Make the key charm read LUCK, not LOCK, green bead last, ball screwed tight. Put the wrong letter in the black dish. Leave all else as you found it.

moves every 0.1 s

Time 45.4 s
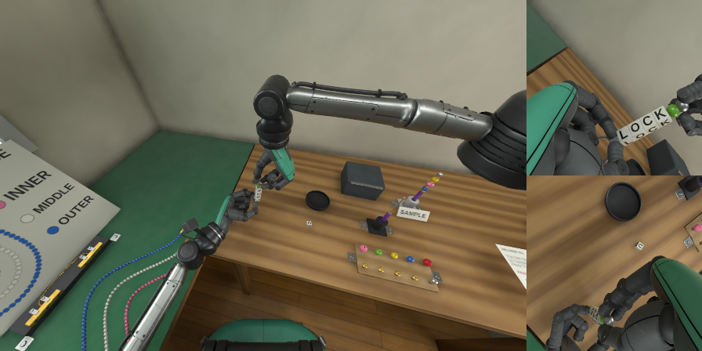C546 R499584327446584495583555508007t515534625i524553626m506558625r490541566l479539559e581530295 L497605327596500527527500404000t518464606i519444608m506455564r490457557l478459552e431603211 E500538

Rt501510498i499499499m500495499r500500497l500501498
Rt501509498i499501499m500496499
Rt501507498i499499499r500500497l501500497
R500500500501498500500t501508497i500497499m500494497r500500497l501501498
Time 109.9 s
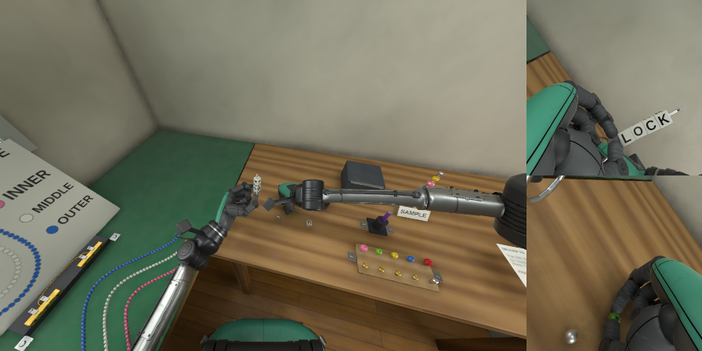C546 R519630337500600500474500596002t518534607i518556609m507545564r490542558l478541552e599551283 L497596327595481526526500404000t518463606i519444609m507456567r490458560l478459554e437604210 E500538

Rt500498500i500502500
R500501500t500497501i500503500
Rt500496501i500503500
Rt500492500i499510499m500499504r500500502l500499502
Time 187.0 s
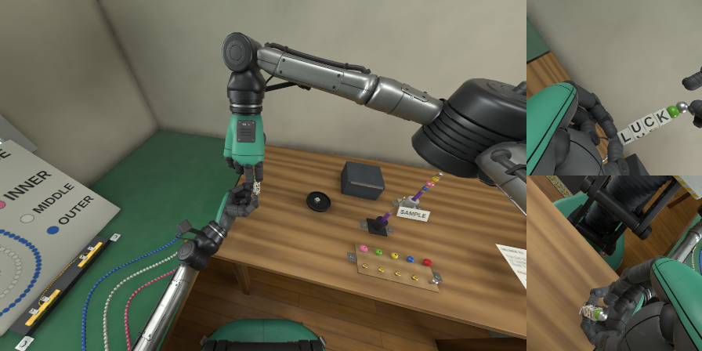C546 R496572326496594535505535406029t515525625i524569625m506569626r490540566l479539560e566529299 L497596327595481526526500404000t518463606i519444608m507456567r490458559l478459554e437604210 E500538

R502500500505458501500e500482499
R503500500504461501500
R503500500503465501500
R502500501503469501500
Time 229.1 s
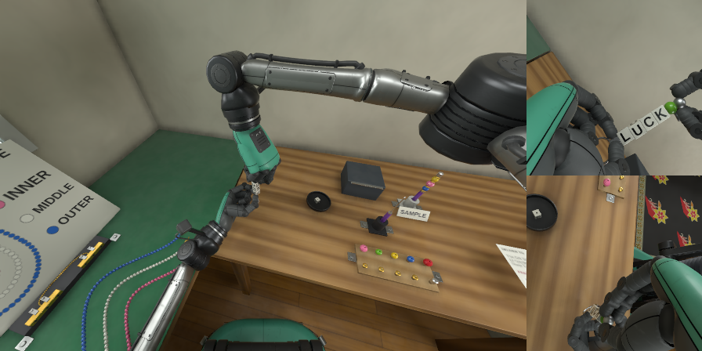C546 R495576326473593524572536441006t515535624i523554625m507558625r490540562l479539556e565523299 L497596327595481526526500404000t519464606i519445608m507455563r490457556l478458551e437604210 E500538

R499499500501511500500t501507498l500500498
R498499499501522499500t501508498i500497499r500501497l500500498e497498500
R497500498502535499500l500501498
R496500498503546499500m500496498r500501498l500501498
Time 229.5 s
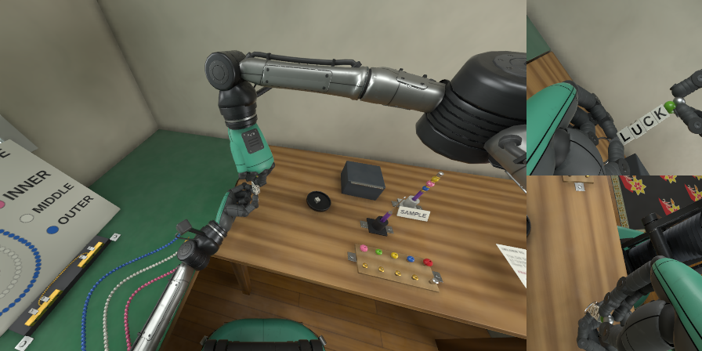C546 R495575326486593535545537419005t515536624i524553625m506558625r490541559l479540553e563522299 L497596327595481526526500404000t519464606i519445608m507455563r490457556l478458551e437604210 E500538

R497500498503551499500r500501498e500499500
R497500498503552499500m500495498l500501499
R496500500503552499500t502508497m500494497l500501499e503496499
R496500501503553499500t502507498m500494498r499501499l500501499e504497499
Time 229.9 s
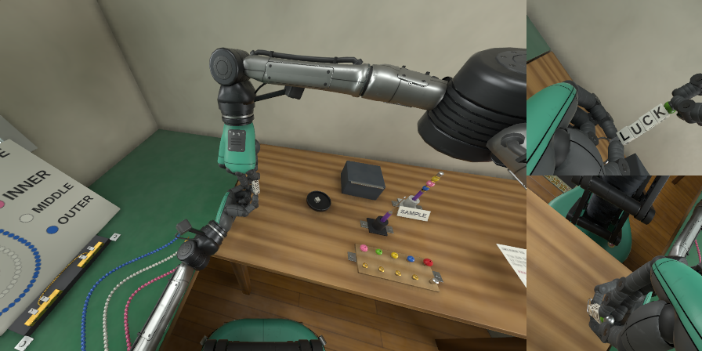C546 R494575326517591538478541411004t515536624i524553625m506558625r490541557l478541552e563521299 L497596327595481526526500404000t519463606i519445608m507455563r490457556l478458551e437604210 E500538

R497500501503553499500t502508497m500494497e505496499
R497500501504552499500t502509497m500493497
R497500502504552498500t502510497i499497499r500501499e506493498
R498501503503552499500
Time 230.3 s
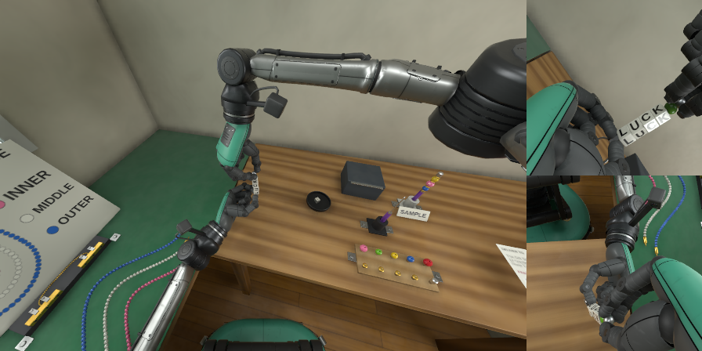C546 R494575326542589519425546453004t515536624i524552625m506558625r490542556l478542551e565520298 L497596327595481526526500404000t519463606i519445608m507455563r490457556l478458551e437604210 E500538

R498500504503552499500e507490497
R499500504503552499500e507487496 Lt500495498i501505498
R500500503504552499500t502506499i499499500m500496499r500500501e507484495 Lt500494497i501506497
R501501503504552499500m500498499l501499501 Lt500493497i501507497
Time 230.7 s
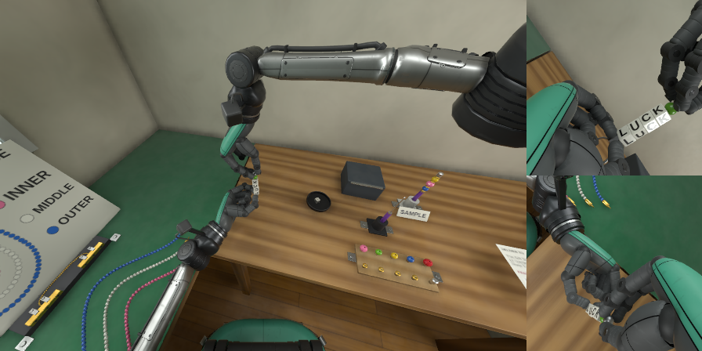C546 R494575327547588488415548520003t515536624i524553625m506555624r490543557l478542551e568515296 L497596327595481526526500404000t518463606i519445608m507455563r490457556l478458551e437604210 E500538

R501501503503553499500 Lt500492496i501508496
R502500504503553499500t502508497r500500501e502485495 Lt501491495i502509495
R503500503503552498500t501510497i500496499m499496499e501483494 Lt501490494
R503500502503550498500t501511497m499495499 Li502510494
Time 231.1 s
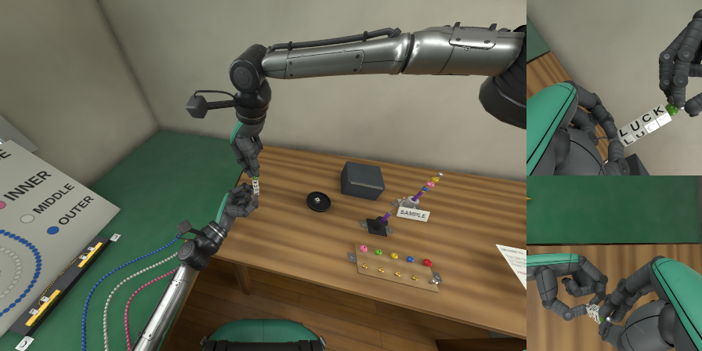C546 R494576327528588462453548575002t515537624i524552625m506556624r490542558l479541552e570509294 L497597327595481526526500404000t519463606i519445608m507455563r490457556l478458551e437604210 E500538

R502501501503542499500r500500499l500501499
R501500501502531499500e497489496
R501500500501517499500
hold
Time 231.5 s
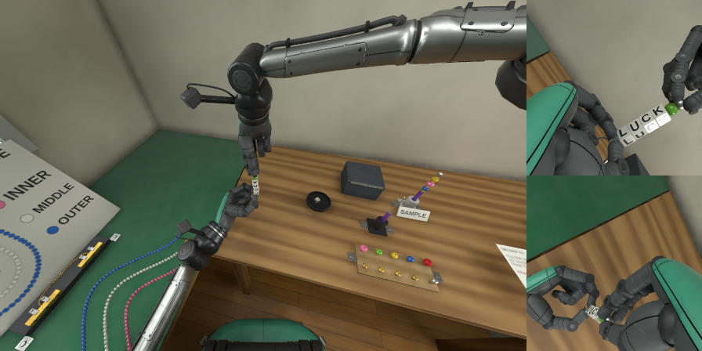C546 R494575328513589456485546588001t515537624i524551625m505556625r490542557l478542551e569504293 L497596327595481526526500404000t518463606i519445608m507455563r490457556l478458551e437604210 E500538

R500501499t501510496m500494497r500501499
hold
Rt501508497i499499499m500496498
Rt500503500i500499500m500499500
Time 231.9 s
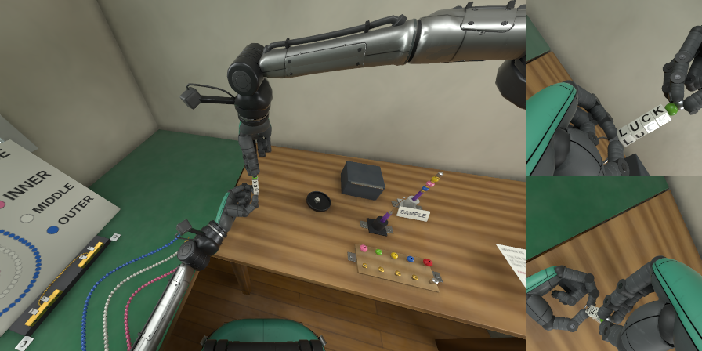C546 R494575328513589456486545588001t515537624i524551625m506555624r490543556l478542551e569504293 L497596327595481526526500404000t518463606i519445608m507455563r490457556l478458551e437604210 E500538

Rt500500501i500501500m500501500r500499501
Rt500499500i500501500m500502500
Rt500499499i500503500m500503500
Rt500498499i500503500m500503500
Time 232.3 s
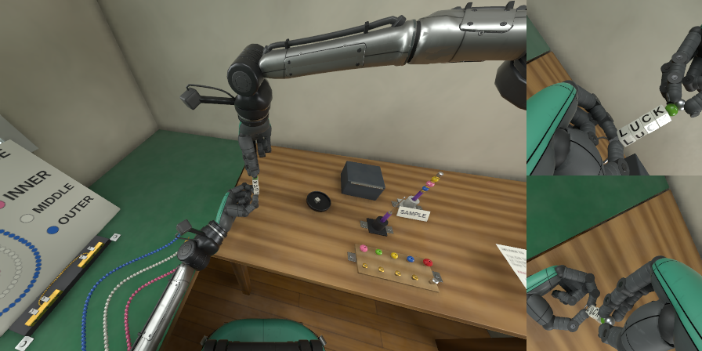C546 R494576327514589456485546588006t515534624i524553625m506558625r490542557l478542551e569504293 L497596327595481526526500404000t518463606i519445608m507455563r490457556l478458551e437604210 E500538

Rt500495499i500508500m500506500r500500501l500499501
Rt500489500i500513500m500511500r500498503l500500503
Rt500491501i500514501m500509501r500498506l500499504
Rt500495501m501505501l500499502
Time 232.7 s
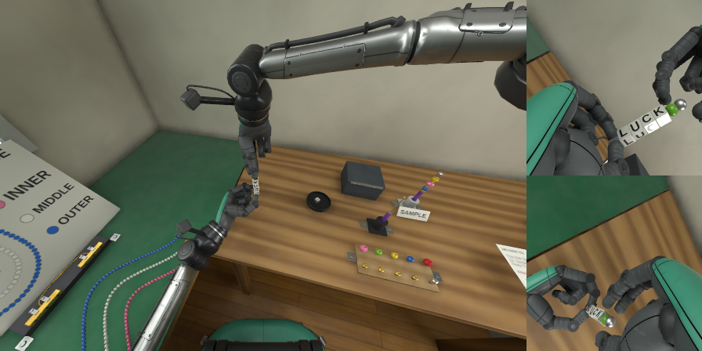C546 R494576327514589456485546588028t515525624i524567625m506568625r490540562l478541555e569504293 L497596327595481526526500404000t518463606i519445608m507455563r490457556l478458551e437604210 E500538

Rt500499500i500504500r500500504l501498504
Rr500500502
Rr500500502l501499504
Rr500500502l500500502
hold
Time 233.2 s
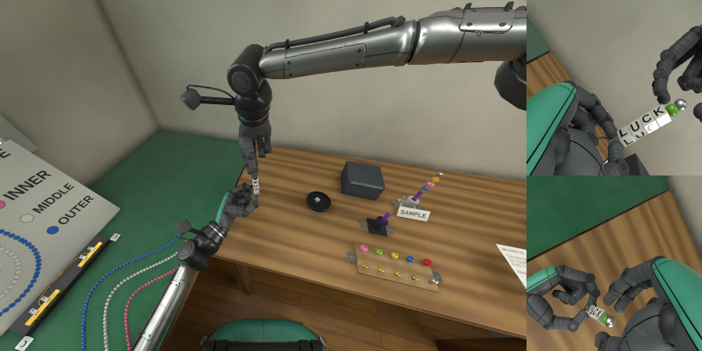C546 R494576327514589456485546588029t515525624i524569625m507569626r490540566l479539559e569504293 L497596327595481526526500404000t518463606i519445608m507455563r490457556l478458551e437604210 E500538

hold
R500499500500498500500
R499495500499489500500
R498491499498478501500
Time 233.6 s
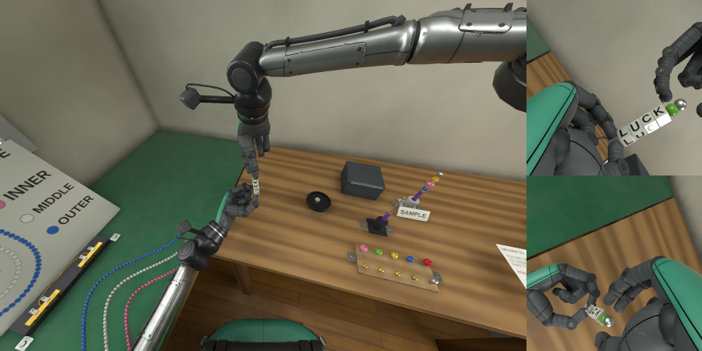C546 R494574328518588457476546585029t515525624i524569625m507569626r490540566l479539559e569505293 L497596327595481526526500404000t518463606i519445608m507455563r490457556l478458551e437604210 E500538

R497492498498464501500
R497495497497454501500e501511504
R497498497497449502500e499513505
R498499497497448502500
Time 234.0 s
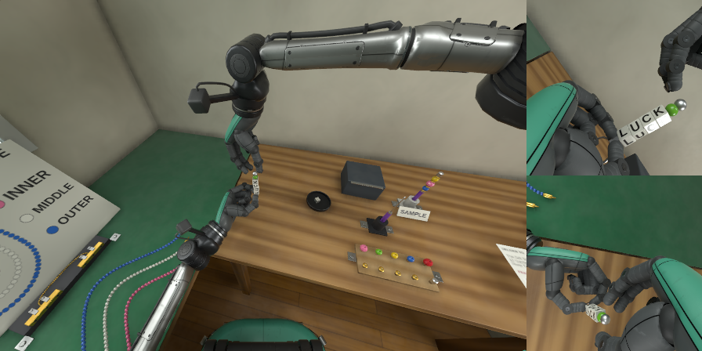C546 R494572327540588474428548550029t515525624i524569625m507569626r490540566l479539559e569509294 L497596327595481526526500404000t518463606i519445608m507455563r490457556l478458551e437603210 E500538

R499500497497447502500
R499499496497447501500e494513505
R500501495497448501500e493510504
R501500495496448501500e494510503
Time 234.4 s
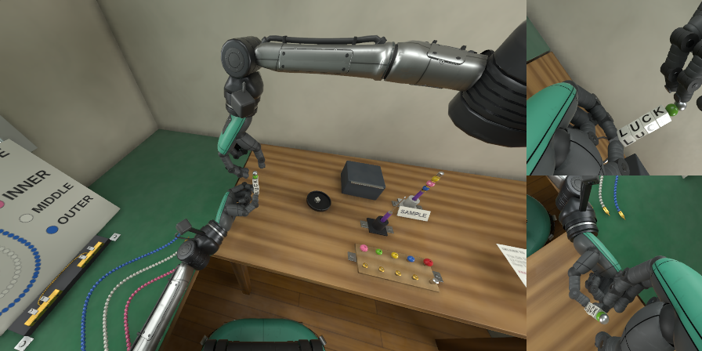C546 R494572326547588505413548484029t515525624i524569625m507569626r490540566l479539559e567515297 L497596327595481526526500404000t518463606i519445608m507455563r490457556l478458551e437604210 E500538

R502500496496448501500e494511503
R502500497497448502500e494510503
R502501497497448502500
R503501498496447501500e493507502
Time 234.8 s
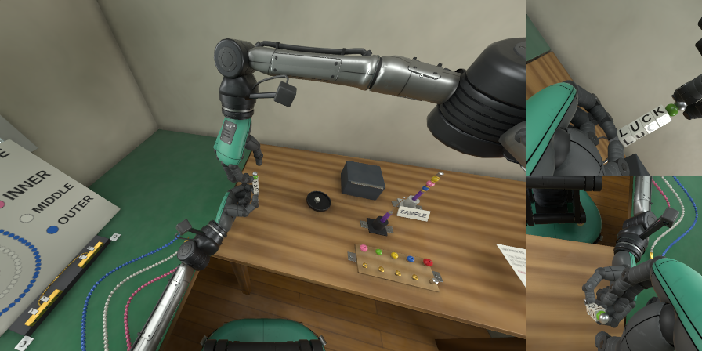C546 R494573326530590531448543426029t515525624i524569625m507569626r490540566l479539559e565519298 L497596327595481526526500404000t518463606i519445608m507455563r490457556l478458551e437604210 E500538

R504499499497447501500
R504500499497448501500
R504500499497448501500e496503501
R504500500497448501500e498498500
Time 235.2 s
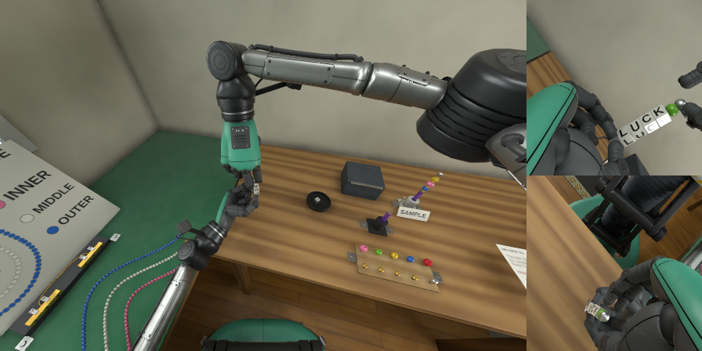C546 R495573326500592540514539409029t515525624i524569625m507569626r490540566l479539559e563522299 L497596327595481526526500404000t518463606i519445608m507455563r490457556l478458551e437604210 E500538

R504500501497448501500
R504500502497450501500 Lt500490495
R502499502497458500500
R501500501498470500500e499498500
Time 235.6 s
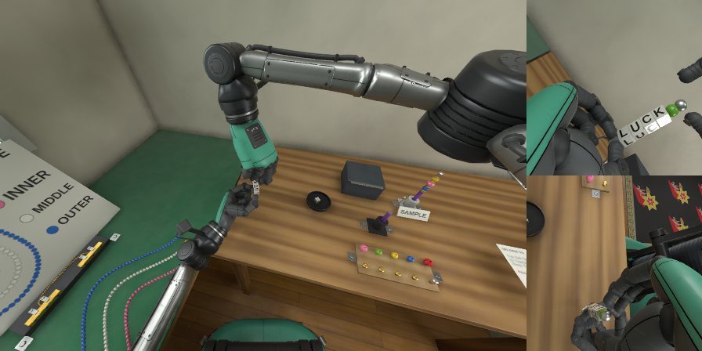C546 R495573326476593527567536435029t515525624i524569625m507569626r490540566l479539559e564522299 L497596327595481526526500404000t518463606i519445608m507455563r490457556l478458551e437604210 E500538

R500501500499484500500 Lt500492496i502509495
Lt499495497i501506496m500500499
R500500500500499500500 Li501505497
R500499500 Lm499500500
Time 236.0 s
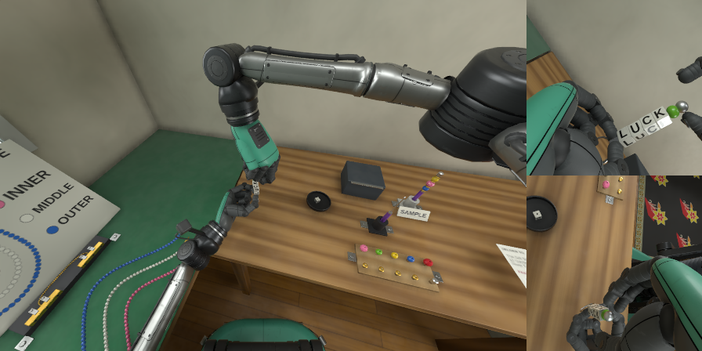C546 R495573326473593524573536442029t515525624i524569625m507569626r490540566l479539559e564521298 L497596327595481526526500404000t518463606i519445608m507455562r490457556l478458551e437604210 E500538

hold
Lm500500501
hold
R500500497503500500500
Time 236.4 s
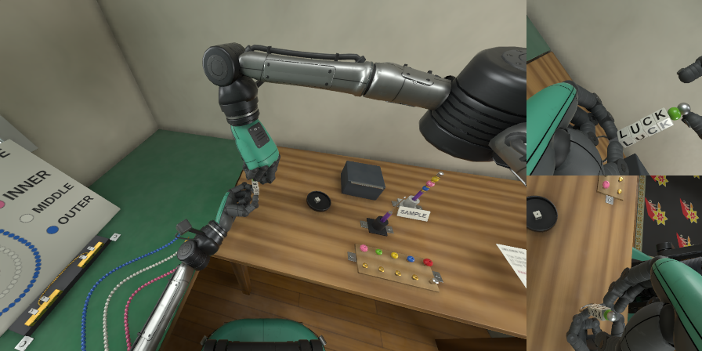C546 R495573326473593524572536441029t515525624i524569625m507569626r490540566l479539559e564521298 L497596327595481526526500404000t517463606i519445608m507455563r490457556l478458551e437604210 E500538

R500499493507500500500
R501499492508500500500
hold
hold
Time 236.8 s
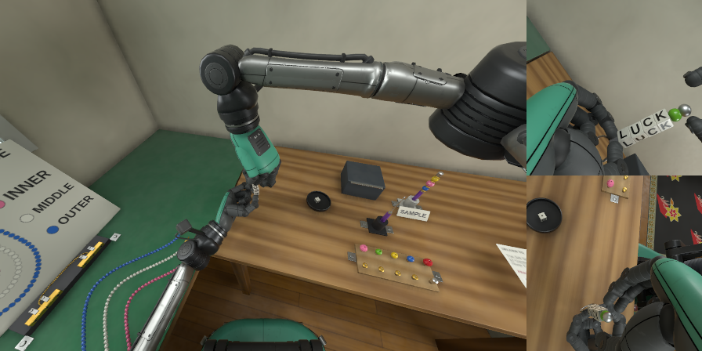C546 R495573324473591532573541445029t515525624i524569625m507569626r490540566l479539559e566520298 L497596327595481526526500404000t517463606i519445608m507455563r490457556l478458551e437604210 E500538

hold
hold
R500504497503501500500t500504500i500496500m500494500
R500507495506501501500
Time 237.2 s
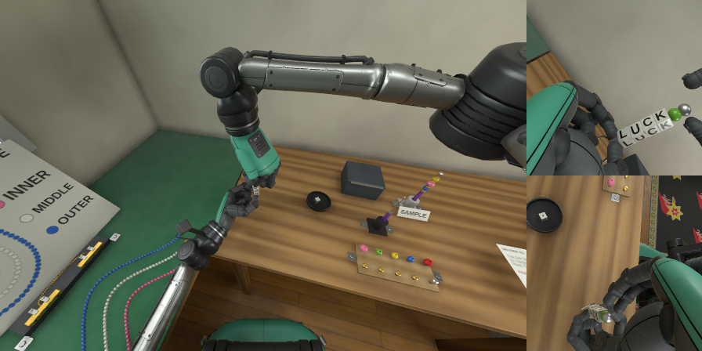C546 R495574324473590535572543445025t515527624i524567625m507566626r490540566l479539559e566520298 L497596327595481526526500404000t517463606i519445608m507455563r490457556l478458551e437604210 E500538

R500507497t500504500i500496500m500494499
R500504499t500504500i500496500m500494499
Rt500504500i500496500m500495500
Ri500495500m500496500
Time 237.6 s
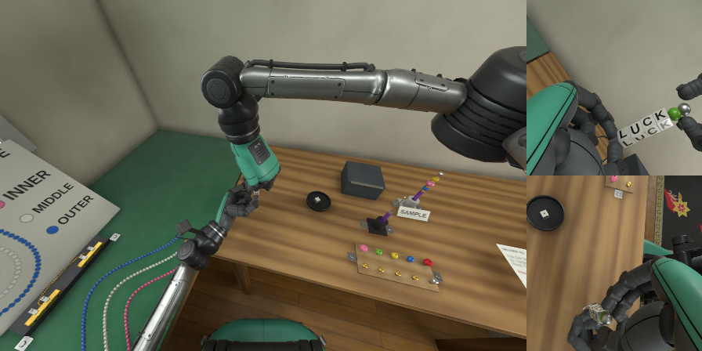C546 R495576323472589537572545446014t515531624i524562625m507559625r490540566l479539559e567521298 L497596327595481526526500404000t517463606i519445608m507455563r490457556l478458551e437604210 E500538

Rt500504500i500495500m500496500
Rt500504500i500495500m500495500
Rt500504500i500495500m500495500
Rt500502500i500495500m500495500 Lt501495497r500500501
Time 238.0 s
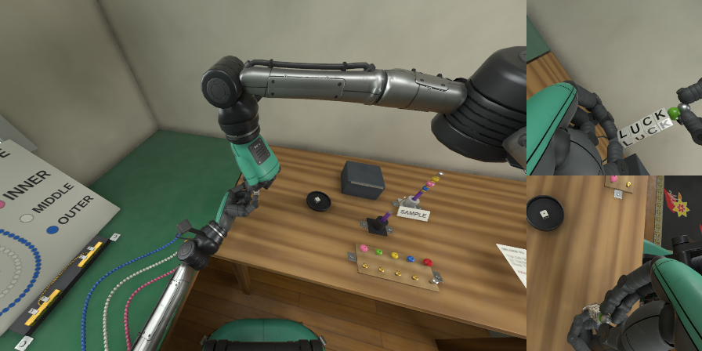C546 R495575323472589537572544446005t515534625i524556626m507553625r490540566l479539559e567521298 L497596327595481526526500404000t517463606i519445608m507455563r490457556l478458551e437604210 E500538

Ri499499499m500500499
Rt501507498i499498499m500499499r500500498l500500499
Rt501509497r500500497l500500497
Ri499496499m499498500l501500497
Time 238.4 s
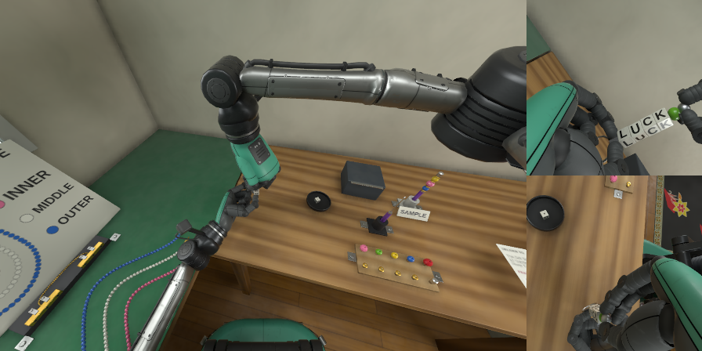C546 R495575323472589537572545446004t515536624i524557626m507553625r491540564l479539557e567521298 L497596327595481526526500404000t518463606i519445608m507455563r490457557l478458551e437604210 E500538

R500500500500501500500t501508498i499494498m499497499r500500497
R500501499501508501500t501512496i498492497m499494497r500500497l501501498
R500501499502518502500t501511497m500496498l500500498
R499500498502530503500t501509497m500499499r499500497l500500498e498499500 Lt501494497
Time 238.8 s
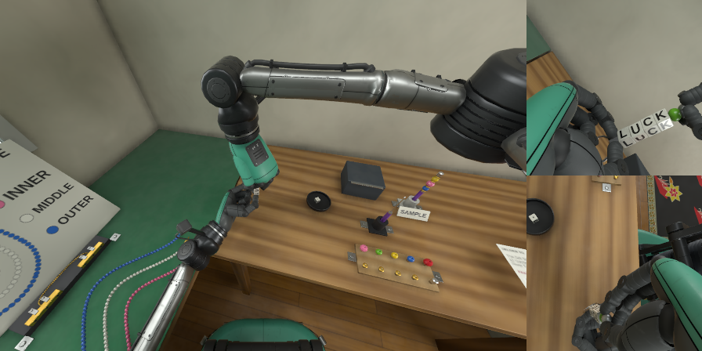C546 R495575323478588543560547435001t514537624i523556625m506550623r491540561l479540555e568522298 L497596327595481526526500404000t517463606i519445608m507455563r490457557l478458551e437604210 E500538

R497500498502539504500t502511496l500500498 Lt501493497i500506497r500500499
R497501499502544505500t502512496i499492497m500499500r500501497l500501498 Lt502492496i501507496
R496501499502544506500t503512496l500501498e502501500 Lt502493497i501506497m500500499
R497500500503544506500i498491497r500501498e502500500 Lt502495497i501505497
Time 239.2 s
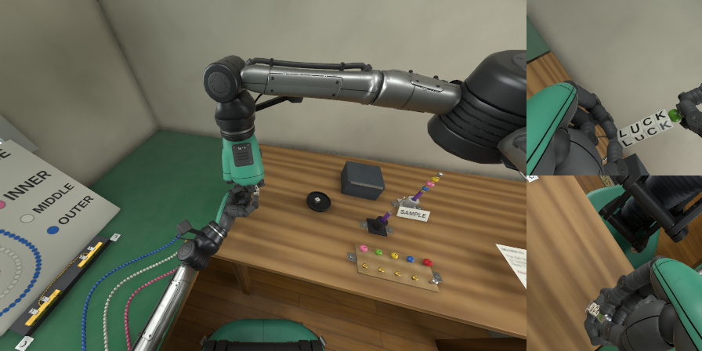C546 R495576323503585552508552415000t514538623i524556625m506551624r490541557l479541552e567522298 L497596327595481526526500404000t517463606i519445609m507455563r490457556l478458551e437604210 E500538

R497500500503543505500t503512496m500497499r499501499l500501499 Lt502494497i501506496
R497500500502536504500e503498499 Lt502495498i501505497
R498500500501526503500 Lt502495497i501506496
R500500500501514502500t503513496m500498499r500502499l500501499 Lt502494497i502507496
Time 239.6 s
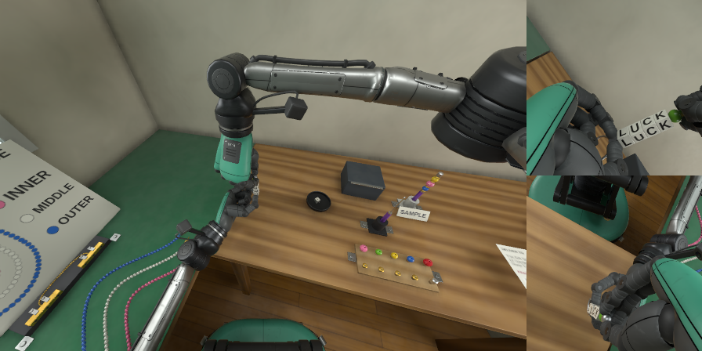C546 R494576323522585548466553422000t514538624i524556626m506550624r490542557l478541551e568521298 L497596327595481526526500404000t517463606i519445609m507455562r490457556l478458551e437604210 E500538

Lt502493496i502508495
Lt502492496i502509495
Lt502491496i501510494
Rt503510497i499493498m500499500 Lt502490495
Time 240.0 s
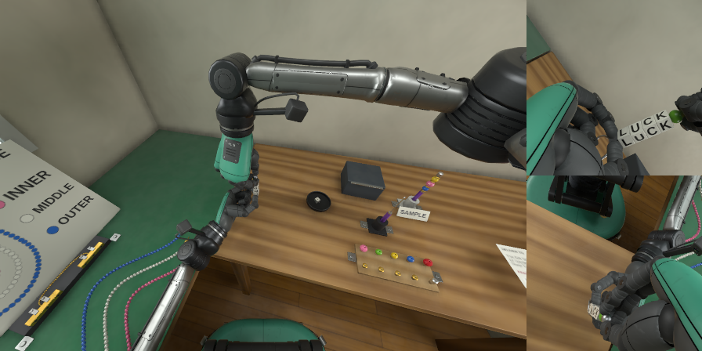C546 R495576323523585548465553423000t514538624i524556626m506550624r490543556l478542551e568521298 L497596327595481526526500404000t517463606i519445609m507455562r490457556l478458551e437604210 E500538

Rt501503499i500498499
Rt500499500i500501500m500501500
Rt500499500i499502500
Rt500499500i499502500m500503500
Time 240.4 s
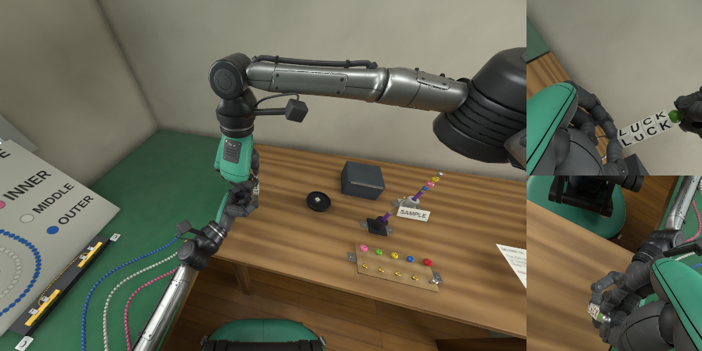C546 R495576323523585548465553423004t514535624i524558626m506550624r490543556l478542551e568521298 L497596327595481526526500404000t517463606i518445609m507455562r490457556l478458551e437604210 E500538

Rt500498500i500502500m500504500
Rt500495500i500505500m500509501r500499501l500499501
Rt501488500i500510500m500516501r500500503l501497503
Rt501487499r500499505l501497505 Lt502492496i502509494
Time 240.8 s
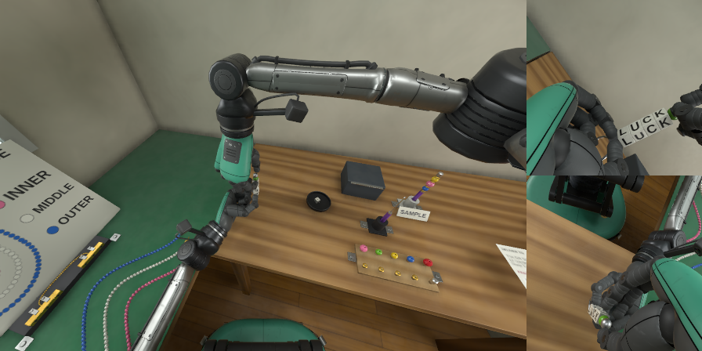C546 R495576323523585548465553423023t514526624i523565626m506563625r490543558l478540553e568521298 L497596327595481526526500404000t518463606i519445609m507455562r490457556l478458551e437604210 E500538

Rt501493500i500506500r500497505l501499506 Lt501495498i501506496
Rt501500500r500498505l500500504 Lt501496499i501505497
Rr500499504l500500503 Lm500500501
Rt500503500r500500502 Lt501496498
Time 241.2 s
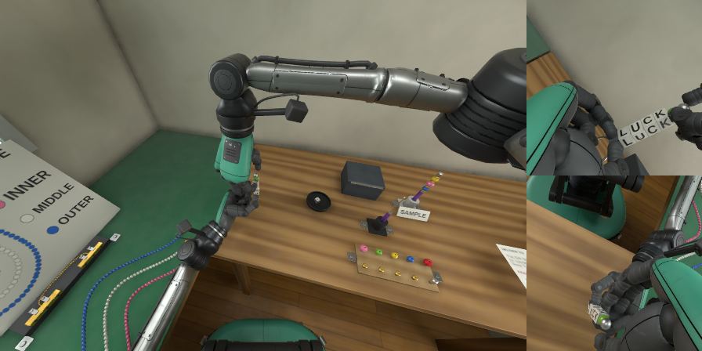C546 R495576323523585548465553423030t515524624i523569626m506568625r490540564l478539558e568521298 L497596327595481526526500404000t518463606i519445609m507455563r490457556l478458551e437604210 E500538

Rr500500502l501500502
R500499500500498500500m500501500
R500495499499491499500
R501491498499481498500r500500501
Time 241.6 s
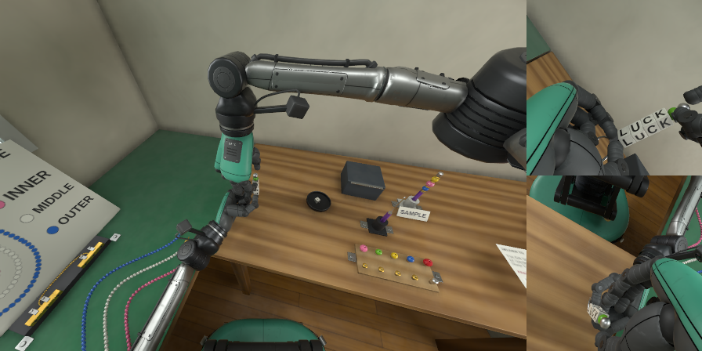C546 R495575323519585550473553420029t515525624i523569626m506569625r490540566l479539560e568521298 L497596327595481526526500404000t518463606i519445609m507455563r490457556l478458551e437604210 E500538

R502492499498470497500
R503495499498461496500e498498500
R504498500498456495500e498497500
R504500501498455494500e498498500
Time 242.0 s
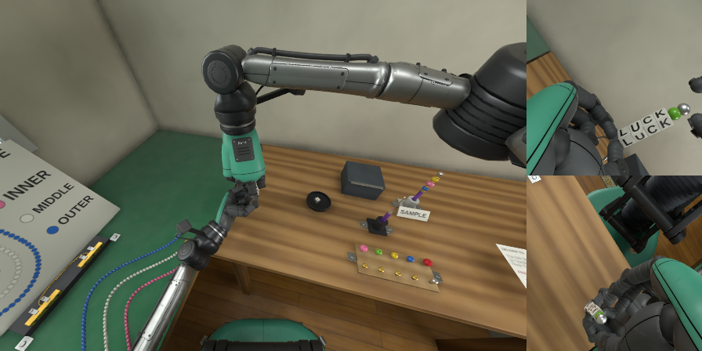C546 R495573323494586551524551417029t515525624i523569626m506569625r490540566l479539560e568520298 L497596327595481526526500404000t518463606i519445609m507455563r490457556l478458551e437604210 E500538

R503501502497456494500e499500500
R502501502497458495500
R502501501498465496500
R502500501499474497500
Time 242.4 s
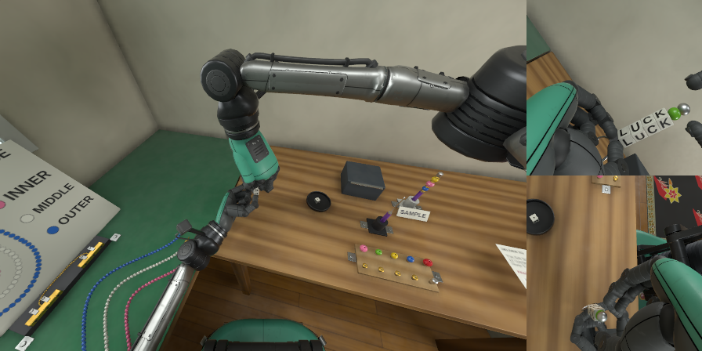C546 R495573323474588539567546442029t515525624i523569626m506569625r490540566l479539560e568521298 L497596327595481526526500404000t518463606i519445609m507455563r490457556l478458551e437604210 E500538

R501499501500486498500
hold
hold
hold
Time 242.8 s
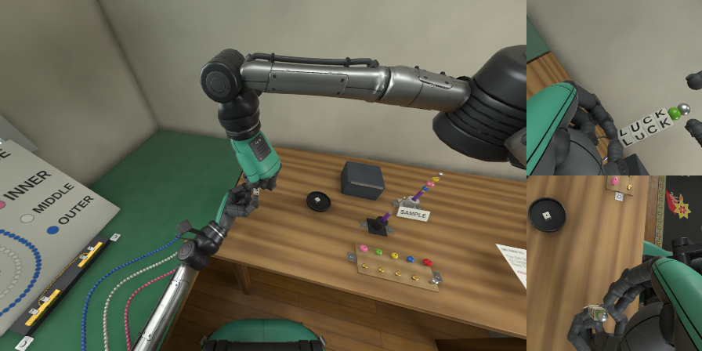C546 R495573323472589537572545447029t515525624i523569626m506569625r490540566l479539560e568521298 L497596327595481526526500404000t518463606i519445609m507455563r490457556l478458551e437604210 E500538

R501503502497500501500t500504500i500494499m500496500
R503506505494500503500
R503506505495501503500t500504500i500494500m500496500
R501504502t500504500i500496500m500496500
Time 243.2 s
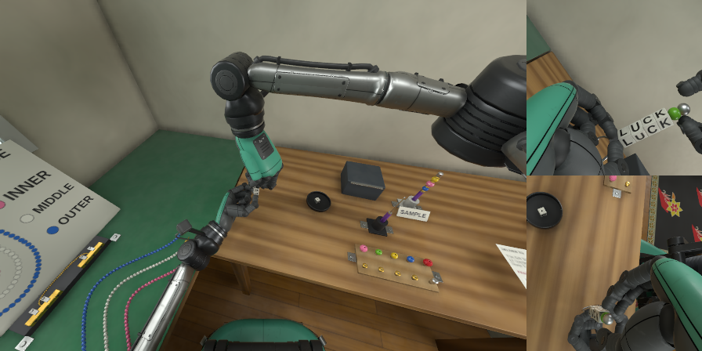C546 R496575325469590532571544444019t515529624i524563625m506565625r490540566l479539560e569523298 L497596327595481526526500404000t518463606i519445609m507455563r490457556l478458551e437604210 E500538

Ri500496500m500496500
Rt500503500i500495500m500496500
Rt500504500i500496500m500496500
Ri500495500m500496500
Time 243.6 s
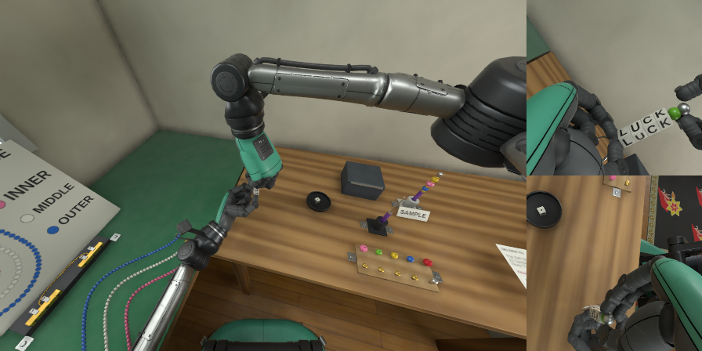C546 R496576325469590532571544444010t515533624i524557625m506560625r490540566l479539560e569523298 L497596327595481526526500404000t518463606i519445609m507455563r490457556l478458551e437604210 E500538

Rt500504500i500495500m500496500
Rt500504500i500495500m500496500
Rt500501500i500499500m501500500
Rt500505498i499498499m500499499r500500499l500500499
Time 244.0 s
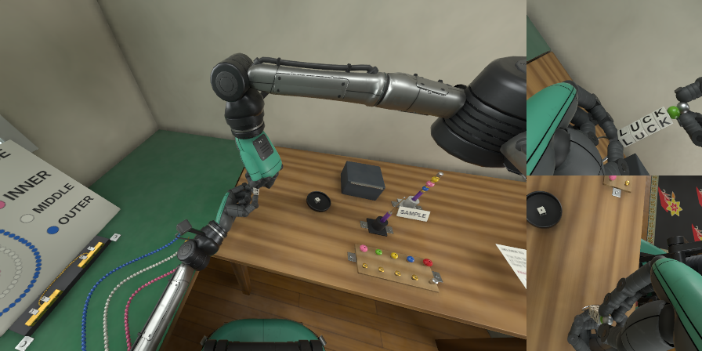C546 R496576325470590532571544444007t515534625i524555626m506558626r490540566l479539560e569523298 L497596327595481526526500404000t518463606i519445609m507455563r490457556l478458551e437604210 E500538

Rt501508497i499497498m500497498r500500497l500500497
hold
R500500500500501500500t501509498i499495499m500494498r500500497l501500497
R500500499500509500500t501513496i498493498m500492497r500500497l501501498e499497500
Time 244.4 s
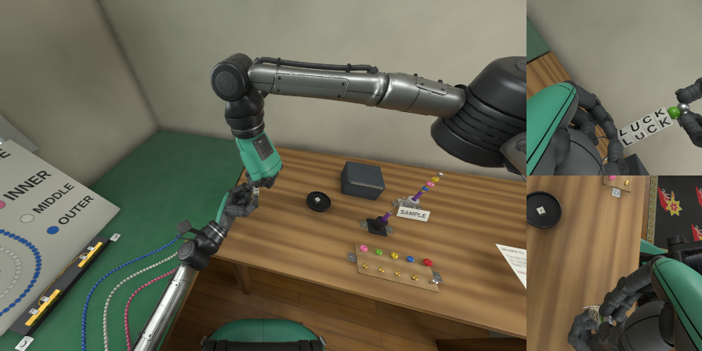C546 R496576325470590532570544443005t516535624i524554626m506558625r490540562l479539556e569523298 L497596327595481526526500404000t518463606i519445609m507455563r490457556l478458551e437604210 E500538

R500500499501519501500t501514496l501501498
R498500499501530502500r500500497l500500498
R497500499501539503500t501514495i499492497l500500498 Li501506496
R497501498501544503500r500501497l500500498e499500500 Li502507495
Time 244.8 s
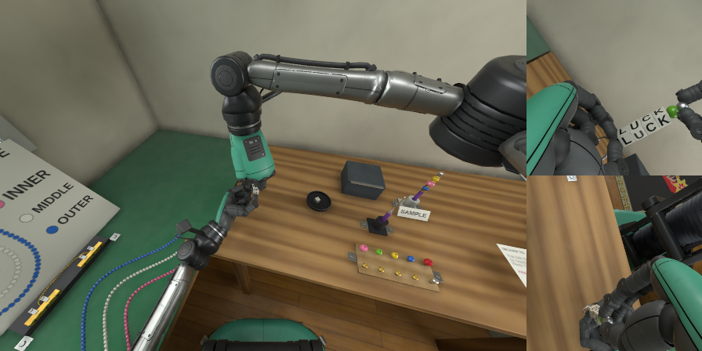C546 R496575324486589544535546418002t514537624i524553625m506555624r490540559l479540554e568523298 L497596327595481526526500404000t518463606i518445609m507455563r490457556l478458551e437604210 E500538

R497501498501545502500 Lt501495498i502508494
R497500499501545502500t503514495r500501498l500501498 Lt501494498i502509494
R497501500501543503500e502500500 Lt501493497
R498501501501535503500 Lt501492497i501510493m500500499
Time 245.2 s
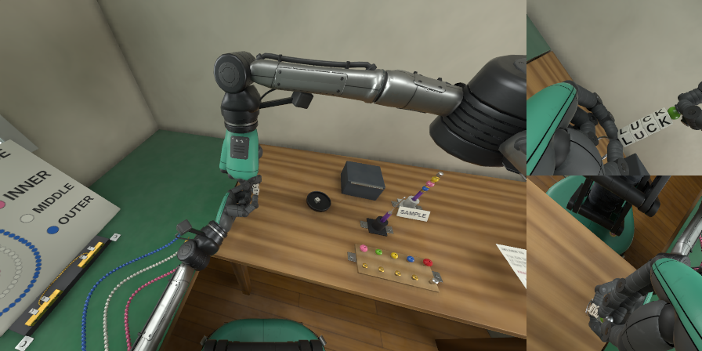C546 R495575324513588546479548415001t513537624i524552625m506555624r490541557l478541552e568523298 L497596327595481526526500404000t518463606i519445609m507455563r490457556l478458551e437604210 E500538

R499501501501526502500t505513496r499501499l500501499 Li501511493
R499501500500514501500
hold
Rr500501499 Lt499491496i497512490
